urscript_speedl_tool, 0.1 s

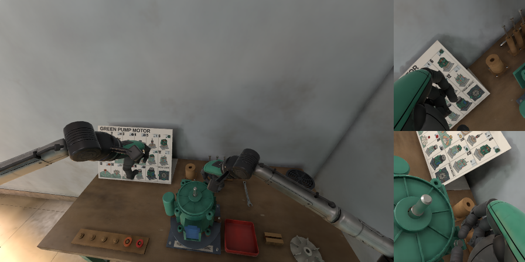R 54 481 336, 1 100 0, -63 1 78, 5, tips 19 33 106, 19 61 108, 7 45 71, -10 41 63, -21 40 57. L -186 374 325, 1 100 1, -26 1 -97, 21, tips 17 -22 106, 17 -72 107, 7 -43 74, -10 -40 66, -21 -39 60. Base. Camera 692, 0 57 82, 100 0 0

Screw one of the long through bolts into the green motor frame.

speedl(in_tool([0.000, 0.000, 0.000, 0.00, 0.00, 0.00]), a=5) # right
rq_move(246) # right
set_thumb([-0.031, 0.013, -0.001]) # right
set_index([0.034, -0.019, 0.000]) # right
set_middle([0.000, 0.000, 0.000]) # right
set_ring([0.000, 0.000, 0.000]) # right
set_little([0.000, 0.000, 0.000]) # right
speedl(in_tool([0.000, 0.000, 0.000, 0.00, 0.00, 0.00]), a=5) # left
rq_move(198) # left
set_thumb([0.000, 0.000, 0.000]) # left
set_index([0.000, 0.000, 0.000]) # left
set_middle([0.000, 0.000, 0.000]) # left
set_ring([0.000, 0.000, 0.000]) # left
set_little([0.000, 0.000, 0.000]) # left
set_base([0.000, 0.000, 0.00])
